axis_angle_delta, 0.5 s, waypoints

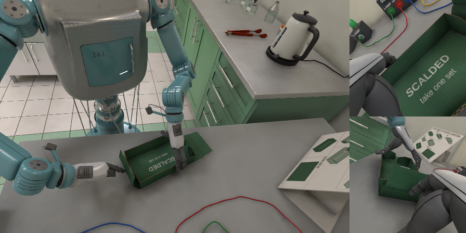R 493 -176 47, -18 35 -92, 48 85 23, 64, tips 15 -7 124, 15 101 125, 6 44 75. L 519 66 28, -6 -6 -100, -99 16 5, 96, tips 15 37 106, 21 -130 107, 4 -130 109. Base. Camera 824 -227 695, -50 46 -74, 55 82 14

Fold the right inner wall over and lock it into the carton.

right position: 0.1 -5.5 0.6; rotation: -0.24 -0.80 0.56 7.2; gripper: 3.0; thumb: 0.0 2.5 0.0; index: 0.0 -2.3 0.0; middle: 0.0 0.0 0.0
left position: 0.1 0.1 0.0; rotation: -0.18 -0.98 0.00 3.8; thumb: 0.0 -0.6 0.4; index: 0.0 0.3 0.3; middle: 0.0 0.0 0.0
base: 0.0 0.0 0.0
